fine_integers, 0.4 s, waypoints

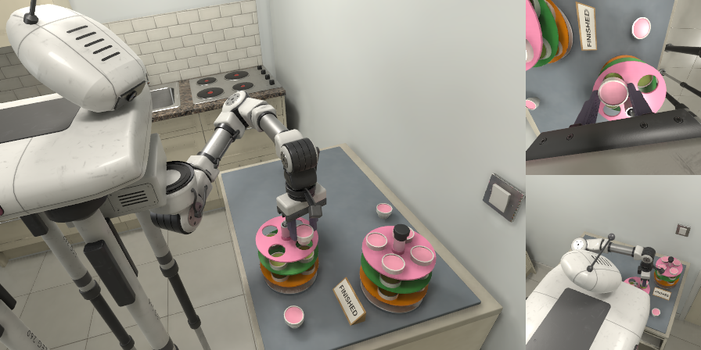R 535 -102 212, 0 0 -100, -97 -26 0, 49. Base. Camera 363 -662 808, 13 81 -58, 97 -23 -11
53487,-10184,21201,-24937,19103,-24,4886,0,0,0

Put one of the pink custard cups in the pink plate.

53568,-10076,19628,-24910,19151,-73,3888,10,-11,0
